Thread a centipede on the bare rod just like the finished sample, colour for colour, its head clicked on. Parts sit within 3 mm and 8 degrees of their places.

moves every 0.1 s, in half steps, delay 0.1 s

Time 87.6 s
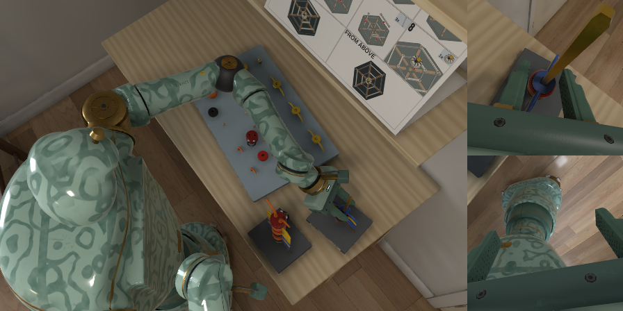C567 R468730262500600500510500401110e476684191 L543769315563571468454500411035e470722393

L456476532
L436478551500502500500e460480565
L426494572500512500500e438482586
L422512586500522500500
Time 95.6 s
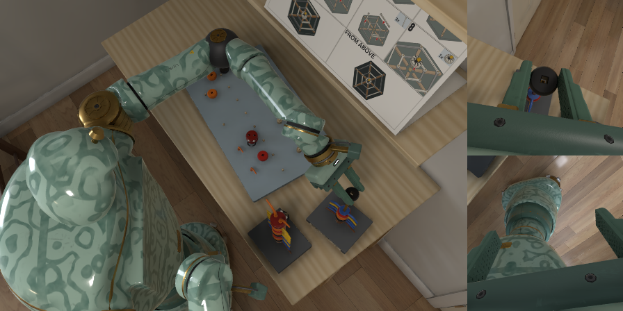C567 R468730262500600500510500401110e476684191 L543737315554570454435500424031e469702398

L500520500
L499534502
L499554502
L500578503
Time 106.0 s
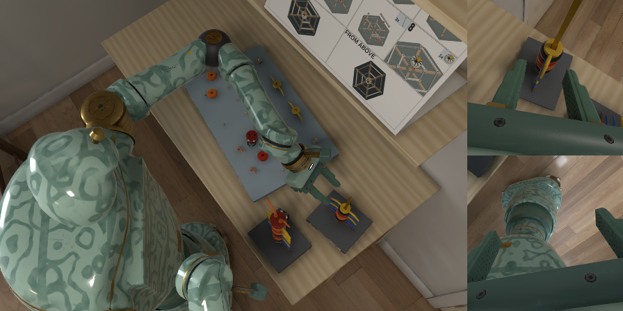C567 R468730262500600500510500401110e476684191 L531759326559570461445500417043e460713409

L422524596499522502500
L422524596500522500500
L423524595498520499500e387484557
L423524595498518499500
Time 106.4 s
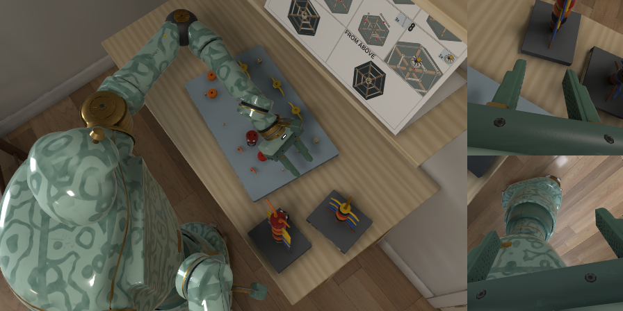C567 R468730262500600500510500401110e476684191 L514764346553570452433500426043e438713426

L423522595498516499500
L420524595500512500500
L419522594500508500500
L417520593500506500500
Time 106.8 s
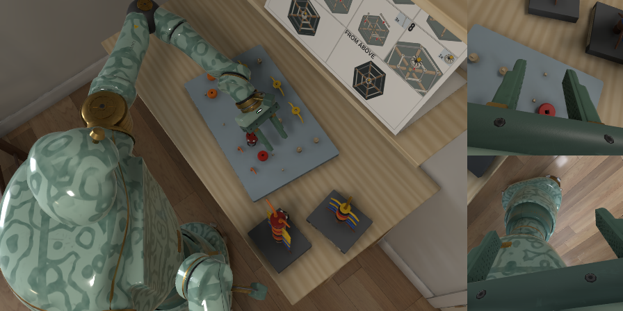C567 R468730262500600500510500401110e476684191 L498769366548570446425500434043e413710434

L418520595502506501500
L418520595502506501500
L419520594499506502500
L418522595499506502500e423488484
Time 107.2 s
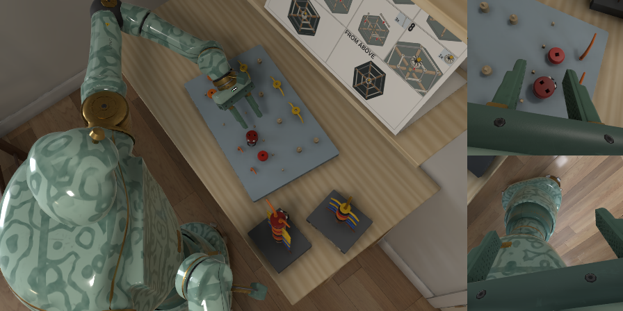C567 R468730262500600500510500401110e476684191 L480773386545570445422500437043e391705434

L418520595502504501500e428494480
L416520594502504501500e437496480
L417520593502504501500
L425520586500504500500
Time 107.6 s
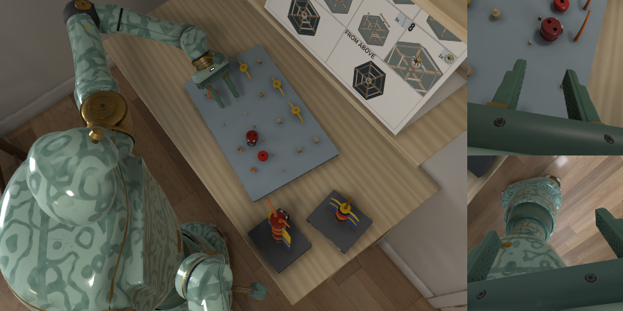C567 R468730262500600500510500401110e476684191 L462777406543570443420500440043e375703430

L435522574
L458526548502502501500
L480526525
L492518509
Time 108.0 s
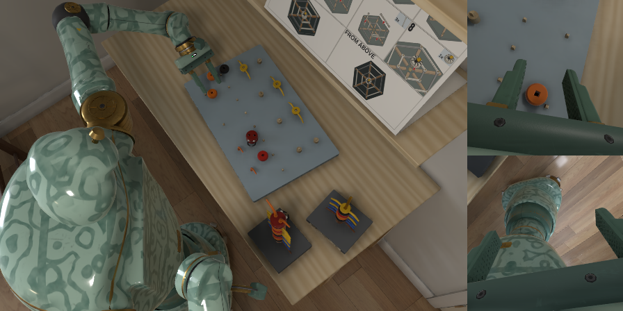C567 R468729262500600500510500401110e476684191 L449781421542570442419499441043e370703428

hold
hold
hold
L500510500
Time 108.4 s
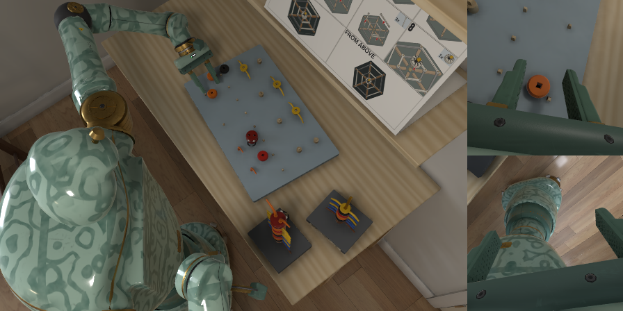C567 R468729262500600500510500401110e476684191 L448784422541571443419499441043e371703428

L501524498
L501538498501500498500
L500544500
L500536500
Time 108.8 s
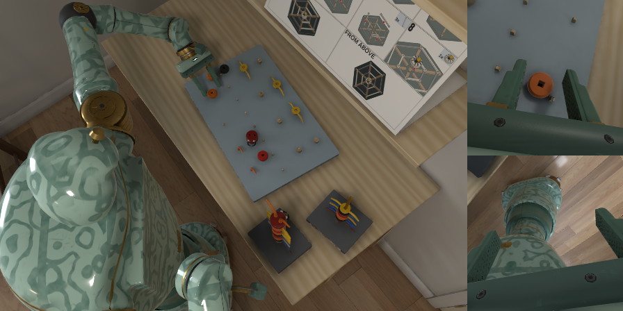C567 R468729262500600500510500401110e476684191 L448790422541571443419500442043e373705429

L500524500
L500512500
hold
hold
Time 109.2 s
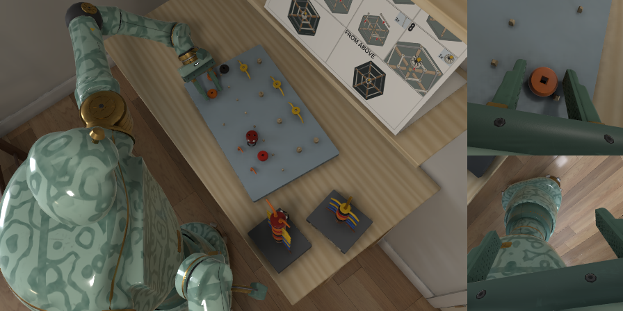C567 R468729262500600500510500401110e476684191 L448794422541571443419500442043e377706430

L497500500500500500482
hold
L500500500
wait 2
L500500500500500500490
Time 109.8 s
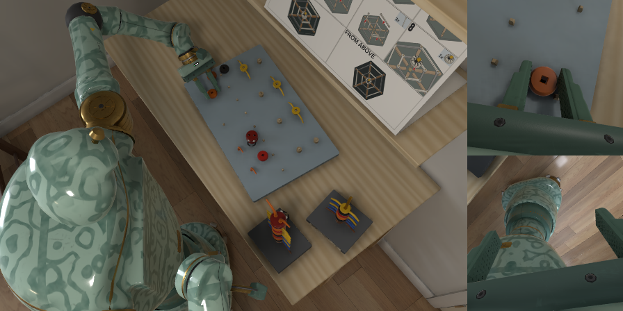C567 R468730262500600500510500401110e476684191 L448794422541571443419500442031e377706430

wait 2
L498484499
L501466496e476496491
L512444482
L529430461
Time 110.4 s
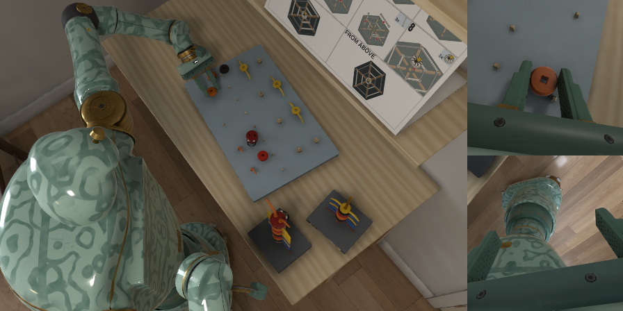C567 R468730262500600500510500401110e476684191 L449790421541571443419500441031e374706430

L549434437
L565446416502498501500
L574454406
L574454406502498501500
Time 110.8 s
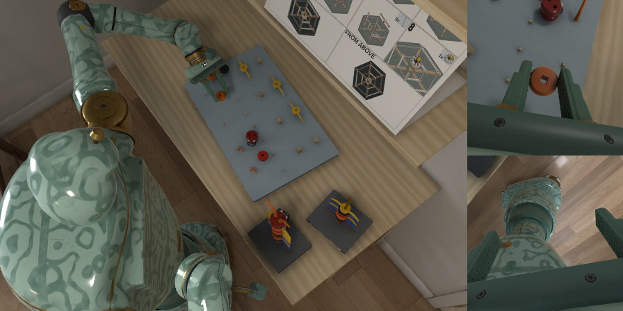C567 R468729262500600500510500401110e476684191 L460777407541572444420500441031e373702429

L576454407500496503500
L574452408500494503500
L574450408502494501500
L574448408502494501500
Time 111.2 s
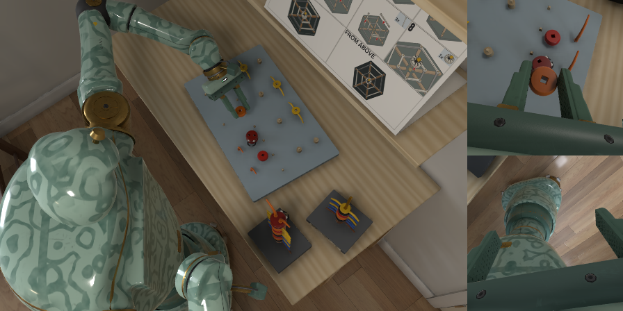C567 R468730262500600500510500401110e476684191 L477767387542574447421500438031e385703433

L573446410500490500500
L573444413500488500500
L575440417498484499500e607510494
L577440418498482499500e615500485
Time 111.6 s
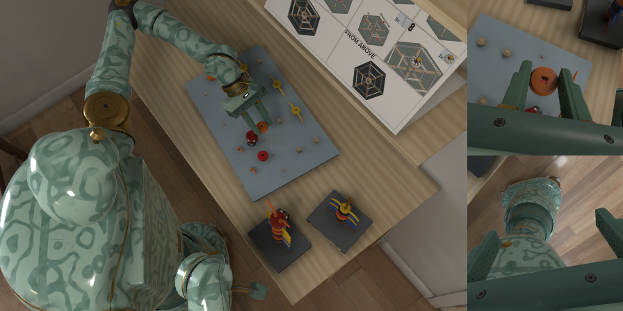C567 R468729262500600500510500401110e476684191 L493756368545574450426500433031e405707435

L581444416497482497500e621496475
L582452415497484497500
L585456414497484497500
L583462413498486499500
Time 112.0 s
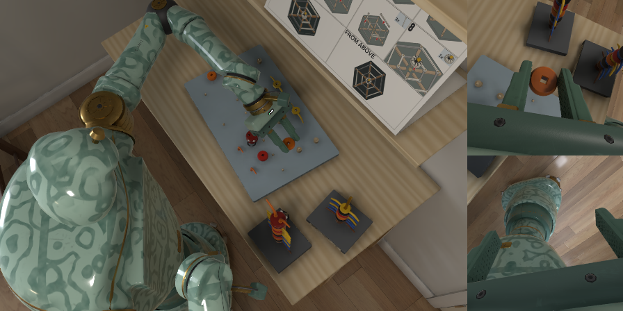C567 R468730262500600500510500401110e476684191 L511744350552573455434500425031e430707430

L585464412498486499500
L586466410498486499500
L587468411500488497500
L585470414500488497500e582478412
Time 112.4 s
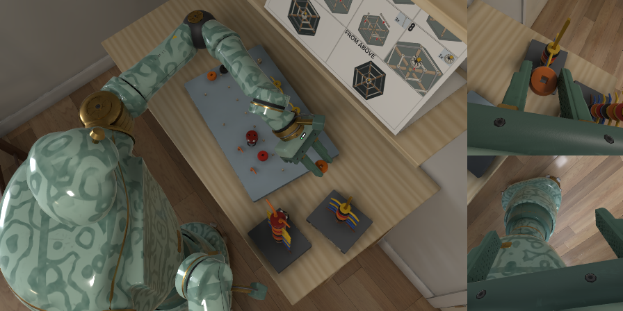C567 R468730262500600500510500401110e476684191 L529737330556572459442499419031e455705415

L580474421498490499500e570478407
L571482429498492499500e554488418
L550498451e534498442
L530514476
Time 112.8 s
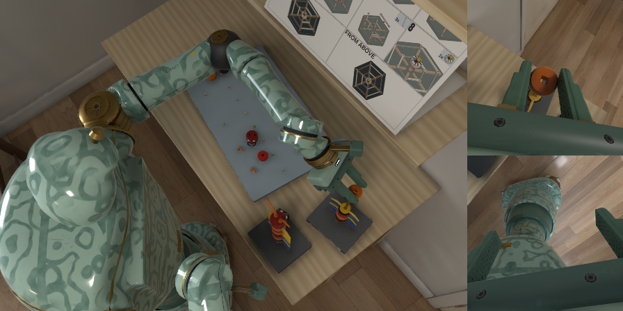C567 R468730262500600500510500401110e476684191 L545732313560571462447499415031e470701395

L515512494
hold
hold
hold
L489500507
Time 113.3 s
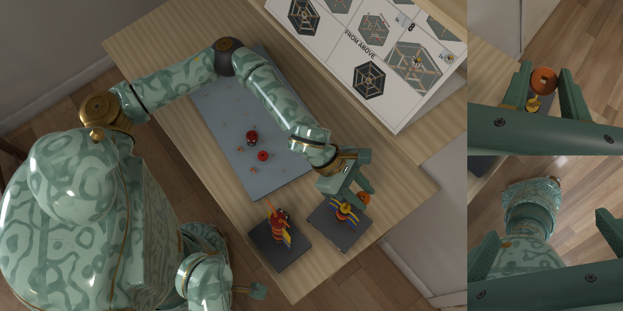C567 R468729262500600500510500401110e476684191 L548734312560571462447500415031e473702391

L477502512
L472506516500502500500
L476512514
L487514507
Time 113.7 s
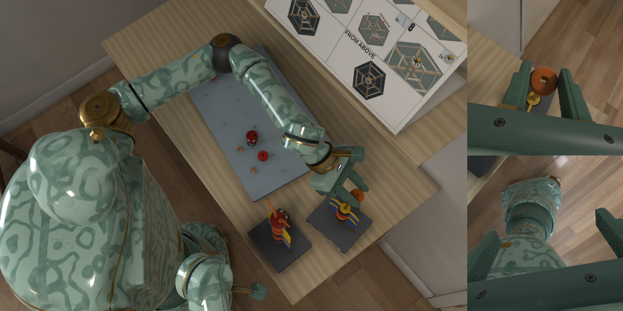C567 R468730262500600500510500401110e476684191 L545735314560570462447500415031e471702394

L496514502
L500514500
L500518500
L500528500
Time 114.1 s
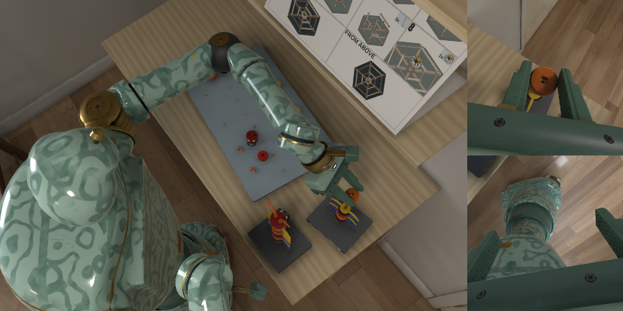C567 R468730262500600500510500401110e476684191 L543738315560571462446500416031e470704396

L499542502
L500560503
L500574503
L500572503
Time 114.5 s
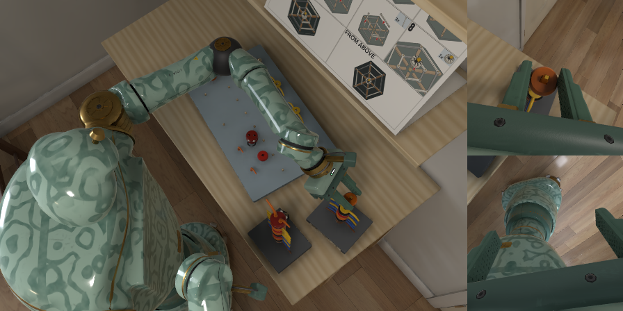C567 R468730262500600500510500401110e476684191 L543747314560571462446500416031e470709396

L500558503
L500540503
L502524501501500498512
L502512501
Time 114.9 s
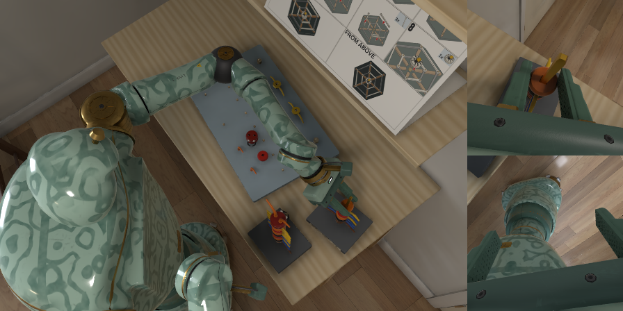C567 R468729262500600500510500401110e476684191 L543759314560571462446500416031e469716396

hold
hold
hold
hold
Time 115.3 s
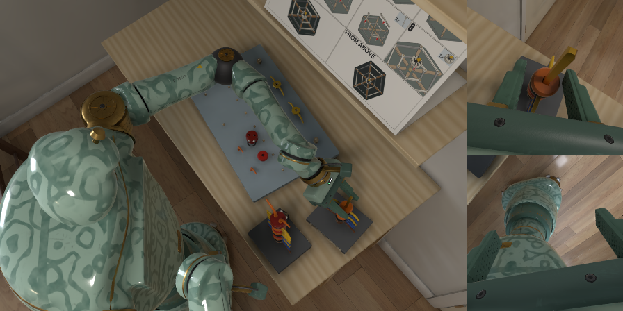C567 R468730262500600500510500401110e476684191 L543761315560570462446500416043e469717396

hold
L488492508
L475484518
L462482544
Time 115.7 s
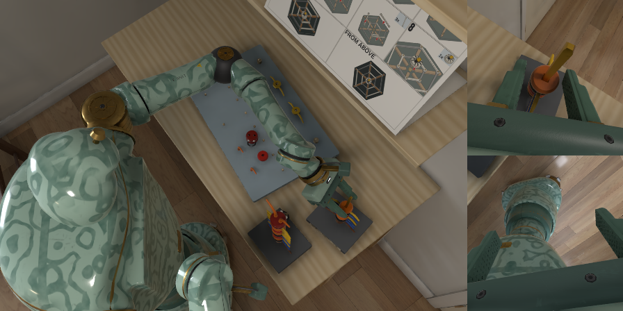C567 R468730262500600500510500401110e476684191 L541760316560570462446500416043e469717397

L453490570e453488565
L459510595500504500500e434496578
L470530610500510500493e424502578
L474542618500512500500e418506573
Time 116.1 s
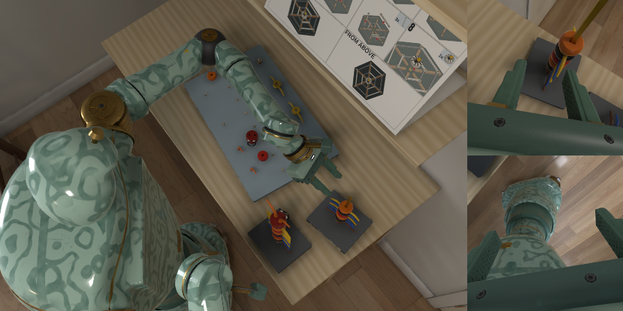C567 R468730262500600500510500401110e476684191 L533760332559570461444501417043e459715409

L473540619500512500500e417502564
L470538620500512500500e419498555
L470534620500512500500e421494547
L468534618500510500500e426494538
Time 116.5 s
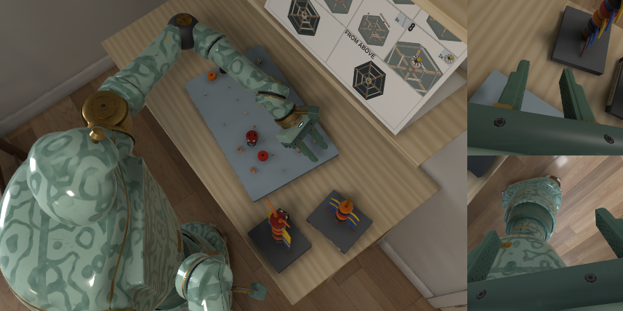C567 R468730262500600500510500401110e476684191 L527768357556570455437501422036e442716424

L468532618500508500500
L467530620500508500500
L468526618502508501500
L472526611
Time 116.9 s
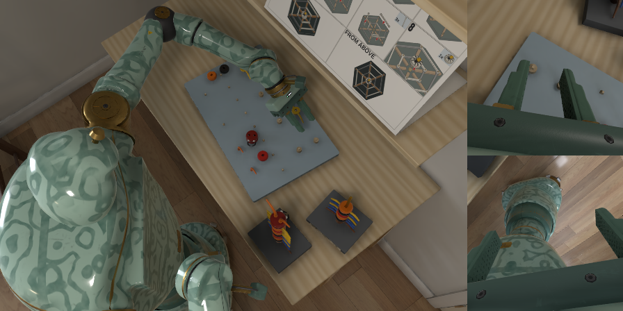C567 R468730262500600500510500401110e476684191 L520775383552570452432500426036e426715430

L476524596
L482526563500502500500
L492526529
L497518510
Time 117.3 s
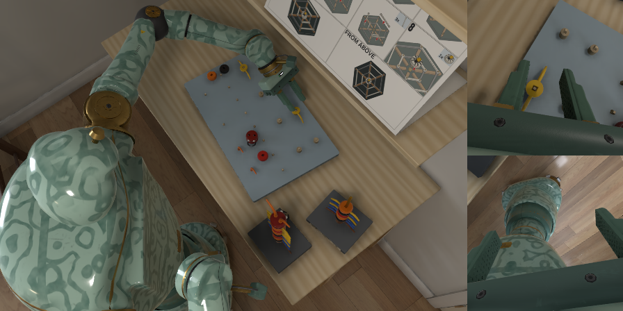C567 R468729262500600500510500401110e476684191 L515781401551571451431500428036e419716432

hold
hold
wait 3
L500498497
hold
